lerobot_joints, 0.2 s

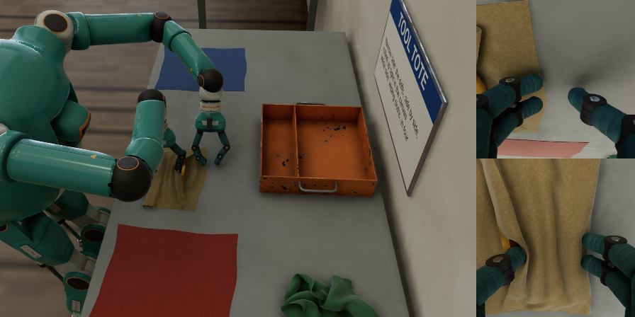R joints 99 36 -80 111 82 -84 -82, 381 7 34, 4 0 -100, -100 0 -4, 51, tips 0 -37 145, 12 32 147, -12 31 147. L joints 81 53 -66 94 -84 60 53, 510 48 22, 0 -51 -86, 100 0 0, 23, tips 0 20 145, 12 -20 146, -12 -19 147. Torso joints 440. Base. Camera 633 -927 1022, -3 70 -71, 100 4 0
{"right_j1.pos": 99.5, "right_j2.pos": 35.6, "right_j3.pos": -79.7, "right_j4.pos": 111.5, "right_j5.pos": 81.6, "right_j6.pos": -84.0, "right_j7.pos": -82.4, "right_grip.pos": 41, "right_thumb_x.pos": 0.0, "right_thumb_y.pos": -37.1, "right_thumb_z.pos": 145.3, "right_index_x.pos": 11.5, "right_index_y.pos": 31.5, "right_index_z.pos": 146.5, "right_middle_x.pos": -11.5, "right_middle_y.pos": 31.1, "right_middle_z.pos": 146.5, "left_j1.pos": 81.4, "left_j2.pos": 52.6, "left_j3.pos": -65.9, "left_j4.pos": 94.3, "left_j5.pos": -84.1, "left_j6.pos": 59.9, "left_j7.pos": 52.8, "left_grip.pos": 18, "left_thumb_x.pos": 0.0, "left_thumb_y.pos": 20.2, "left_thumb_z.pos": 145.4, "left_index_x.pos": 11.5, "left_index_y.pos": -19.6, "left_index_z.pos": 146.5, "left_middle_x.pos": -11.5, "left_middle_y.pos": -19.3, "left_middle_z.pos": 146.8, "t1.pos": 440.0, "forward.pos": 0.0, "left.pos": 0.0, "turn_left.pos": 0.0}

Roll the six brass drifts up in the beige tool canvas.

{"right_j1.pos": 99.7, "right_j2.pos": 35.7, "right_j3.pos": -79.4, "right_j4.pos": 111.4, "right_j5.pos": 82.2, "right_j6.pos": -84.2, "right_j7.pos": -82.6, "right_grip.pos": 40, "right_thumb_x.pos": 0.0, "right_thumb_y.pos": -36.7, "right_thumb_z.pos": 145.3, "right_index_x.pos": 11.5, "right_index_y.pos": 30.4, "right_index_z.pos": 146.9, "right_middle_x.pos": -11.5, "right_middle_y.pos": 29.8, "right_middle_z.pos": 146.8, "left_j1.pos": 81.1, "left_j2.pos": 52.4, "left_j3.pos": -66.1, "left_j4.pos": 94.2, "left_j5.pos": -84.4, "left_j6.pos": 59.5, "left_j7.pos": 52.6, "left_grip.pos": 18, "left_thumb_x.pos": 0.0, "left_thumb_y.pos": 20.9, "left_thumb_z.pos": 145.4, "left_index_x.pos": 11.5, "left_index_y.pos": -20.4, "left_index_z.pos": 147.5, "left_middle_x.pos": -11.5, "left_middle_y.pos": -19.3, "left_middle_z.pos": 146.8, "t1.pos": 439.9, "forward.pos": -0.1, "left.pos": 0.0, "turn_left.pos": 0.0}
